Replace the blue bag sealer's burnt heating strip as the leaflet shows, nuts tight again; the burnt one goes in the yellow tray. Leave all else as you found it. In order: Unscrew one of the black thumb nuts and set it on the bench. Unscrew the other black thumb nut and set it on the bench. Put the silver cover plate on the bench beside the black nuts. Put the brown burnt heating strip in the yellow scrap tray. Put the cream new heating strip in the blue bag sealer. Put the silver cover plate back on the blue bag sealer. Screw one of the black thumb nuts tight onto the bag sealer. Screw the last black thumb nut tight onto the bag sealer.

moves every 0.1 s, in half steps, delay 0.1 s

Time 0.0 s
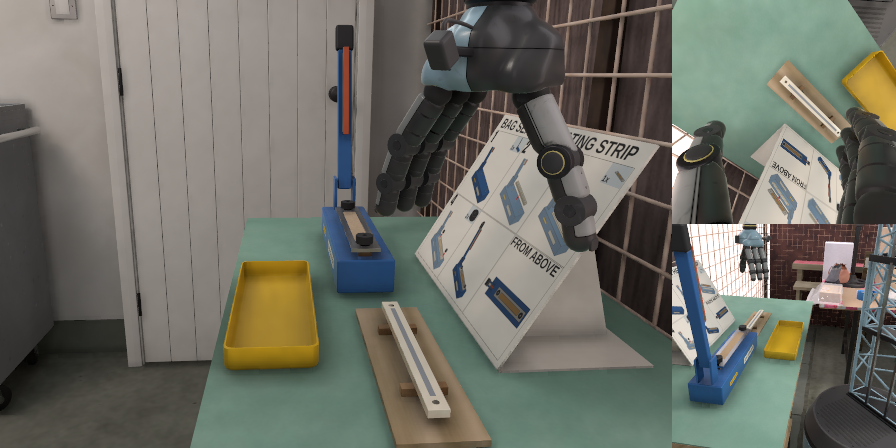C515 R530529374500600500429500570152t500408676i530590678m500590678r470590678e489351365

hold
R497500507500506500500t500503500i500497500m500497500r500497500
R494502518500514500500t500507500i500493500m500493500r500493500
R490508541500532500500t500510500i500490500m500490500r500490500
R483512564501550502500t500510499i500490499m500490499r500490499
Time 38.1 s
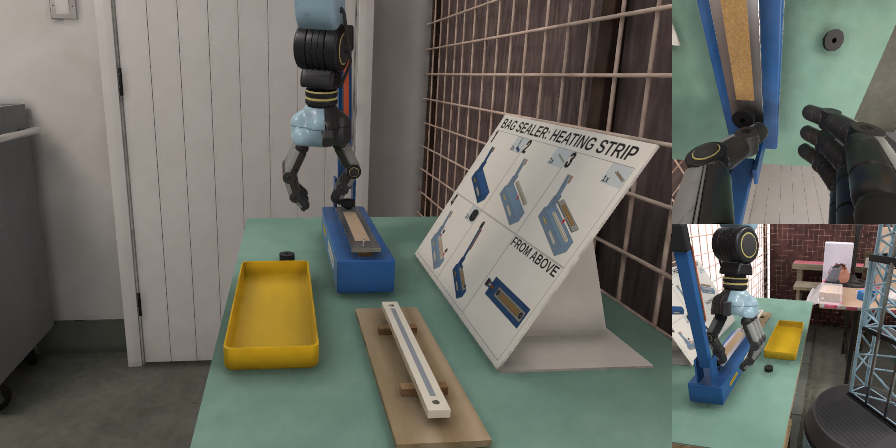C515 R487557512499599516400500490041t500468675i530532678m500533678r470532678e476381457

R519500458
R530500469t500498501
R539500483t500497501
R545500500t500495501
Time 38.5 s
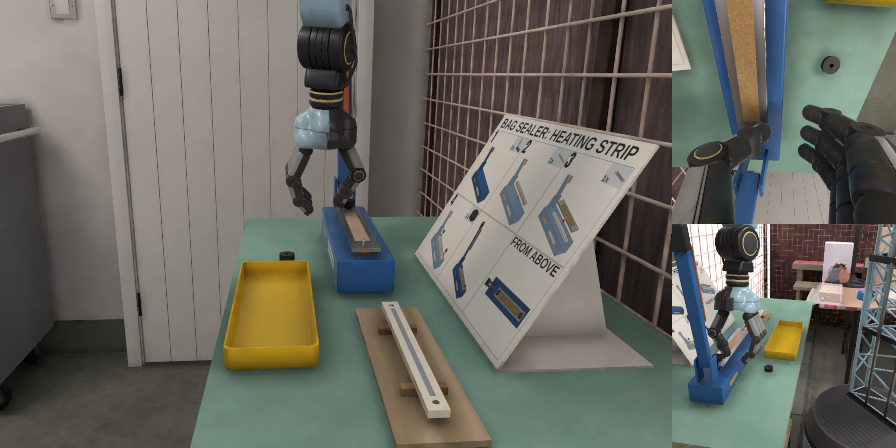C515 R491557505499599516400500491038t500471675i530532678m500533678r470532678e479381453

R543500516t500493502e517514489
R532500532t500492502
R520500544498500501500t500496501i500499500m500498500r500499500
R520500537482498504500t500503500m500499500
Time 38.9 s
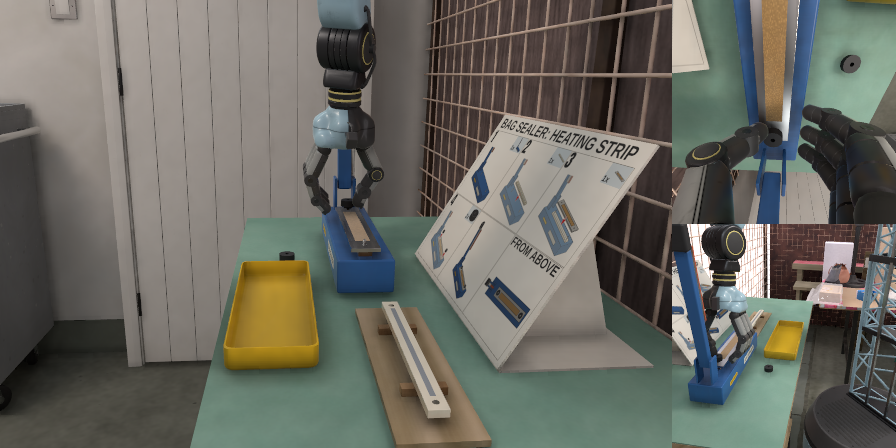C515 R499557508499599515400500491044t500465676i530532678m500533678r470532678e483383450

R524500523468498508500t500511497i500497499m500496499r500497499
R516500511475504506500t500520494i500491498m500492498r500492498
R506504501490512504500t500529489i500485496m500485496r500485496
R501500497498522501500t500498502i500500501m500499501r500500501
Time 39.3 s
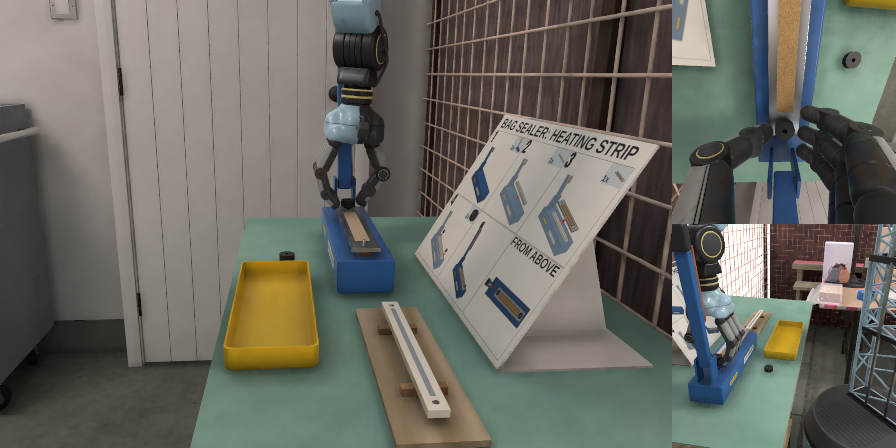C515 R502557512494600500400494493027t500477673i530527677m500527677r470527677e481389455

R497500499500528500500t500492503i500501502m500504502r500501502
R494500499500530500500i500501502m500503501r500501502
R499500498500530500500i500497501r500497501
R502500499500526500500i500496500r500496500
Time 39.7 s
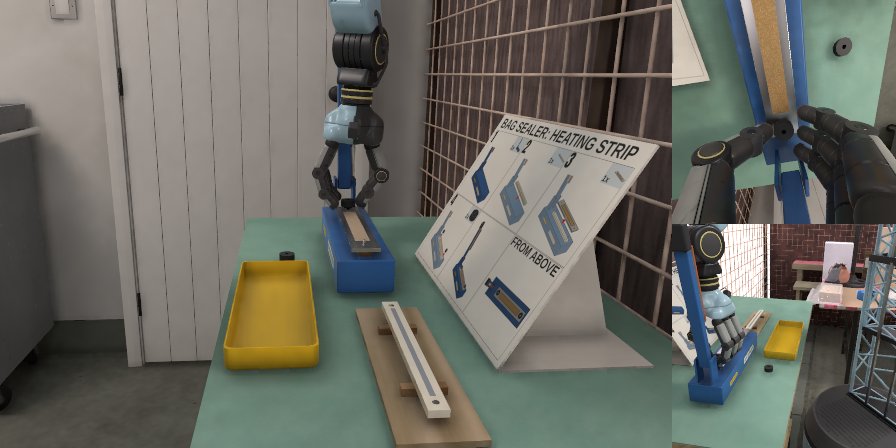C515 R502557512494600501401494513032t500472675i530524678m500528678r470525678e480389456

R500500500500516500500i500497500r500496500
R498498501500498500500t500513496i500495498m500493498r500495498
R500498500500480500500t500500501i500499500m500499500r500499500
R501500502500448500500t500502501m500496501r500499501
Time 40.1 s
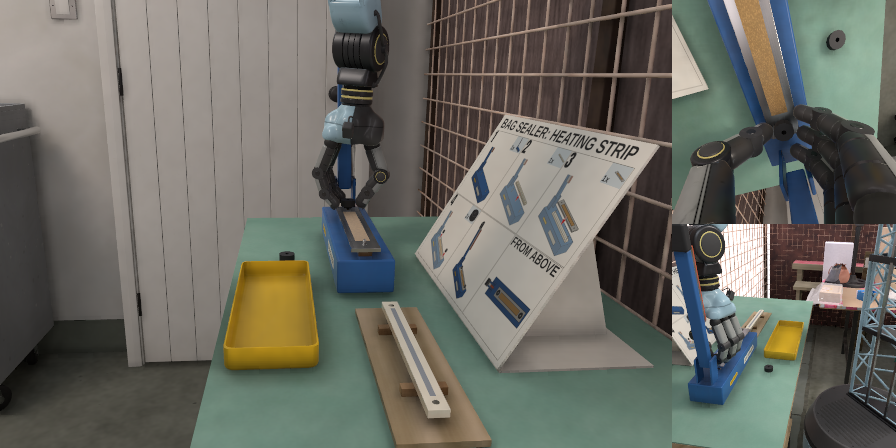C515 R502557512494600501402494519027t500475674i530520677m500526677r470520677e479389457

R499500503500426500500t500496501i500501501m500497501
R500500500500444500500
Rt500504499i500499500m500498499r500498499
R501500497500496500500t500517494i500492497m500492497r500492497
